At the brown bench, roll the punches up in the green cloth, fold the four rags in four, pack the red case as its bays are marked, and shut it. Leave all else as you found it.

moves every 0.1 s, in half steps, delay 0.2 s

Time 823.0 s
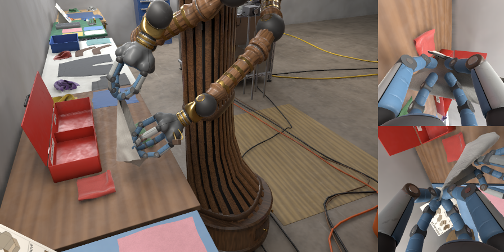C531 R439591460447582478566524429003t500488675i512500674m501510674r490499673e449575566 L449641458413547482482438424027t500523679i524500679m500476679r476500679e577558534

hold
hold
hold
L503498503
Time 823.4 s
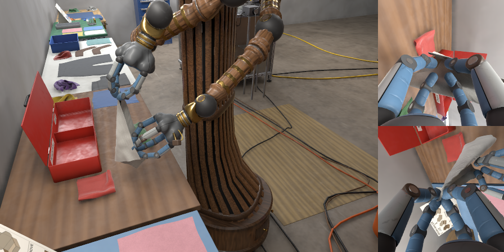C531 R439591460447582478566524429003t500488675i512500674m501510674r490499673e449575566 L449641457413547482482438424027t500523679i524500679m500476679r476500679e576558534

hold
hold
hold
hold
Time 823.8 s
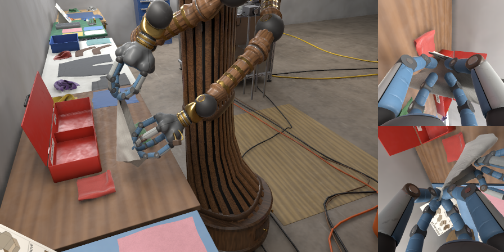C531 R439591460447582478566524429003t500488675i512500674m501510674r490499673e449575566 L449642457414547482482438424027t500523679i524500679m500476679r476500679e577558534

hold
hold
hold
hold
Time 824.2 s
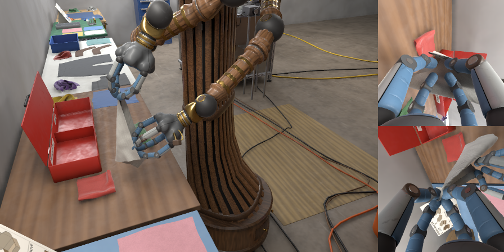C531 R439591460447582478566524429003t500488675i512500674m501510674r490499673e449575566 L449642457414547482482438424027t500523679i524500679m500476679r476500679e577558534

hold
hold
hold
hold
